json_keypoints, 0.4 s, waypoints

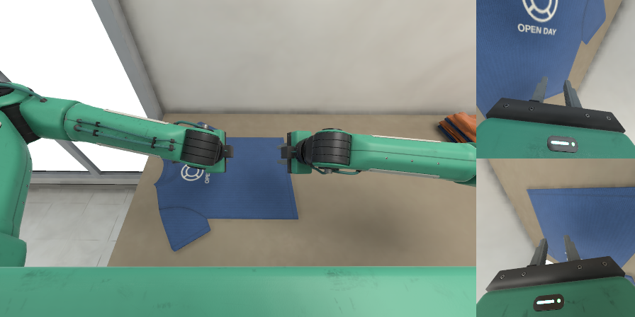R 511 -137 938, 57 28 -77, -81 0 -59, 34. L 514 42 938, 58 -17 -80, 81 0 59, 34. Base. Head 0 52. Camera 130 -1 1407, 61 0 -79, 0 -100 0
{"right": {"points": [442.6, -170.9, 1030.9, 532.6, -137.3, 954.1, 488.9, -137.4, 922.0]}, "left": {"points": [444.3, 62.7, 1033.3, 535.7, 42.0, 953.6, 491.6, 41.7, 921.7]}, "base": [0.0, 0.0, 0.000], "head": [-0.001, 0.907]}

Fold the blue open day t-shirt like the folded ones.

{"right": {"points": [555.8, -174.1, 1024.1, 620.9, -159.1, 920.8, 569.8, -159.9, 902.7]}, "left": {"points": [596.2, 125.0, 1026.6, 664.0, 115.7, 924.0, 610.1, 116.6, 904.4]}, "base": [-0.1, 0.0, 0.000]}
